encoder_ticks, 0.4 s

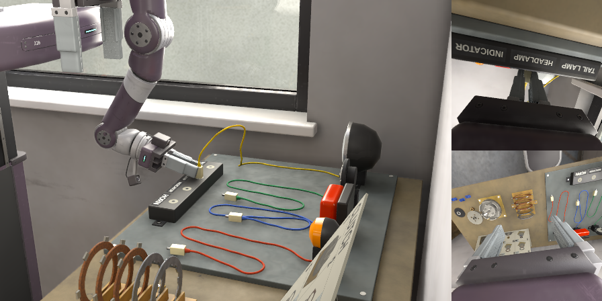R joints 9 7 15 122 0 36 -9, 357 -236 393, 0 0 -100, 0 100 0, 94. L joints 1 89 78 45 1 -105 0, 315 198 52, 95 4 -31, -4 100 0, 14. Torso joints 936. Base. Camera 802 -902 531, -33 88 -34, 94 34 -1
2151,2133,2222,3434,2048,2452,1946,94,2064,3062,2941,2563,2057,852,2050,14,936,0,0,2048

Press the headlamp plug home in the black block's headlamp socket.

2151,2132,2223,3436,2048,2450,1945,94,2065,3067,2941,2560,2057,847,2048,30,937,0,0,2048
